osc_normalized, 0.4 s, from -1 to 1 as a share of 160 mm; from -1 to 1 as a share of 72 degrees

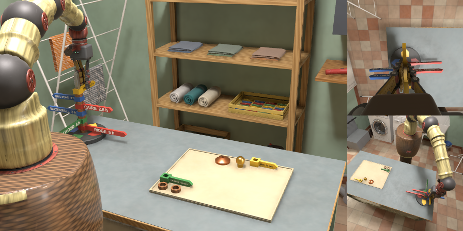R 849 154 1046, 0 0 -100, -25 -97 0, 9. Base. Camera -784 -541 1619, 90 17 -39, 17 -99 -4

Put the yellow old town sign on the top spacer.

[0.000, 0.000, 0.000, 0.000, 0.000, 0.000, 0.55, 0.000, 0.000, 0.000]
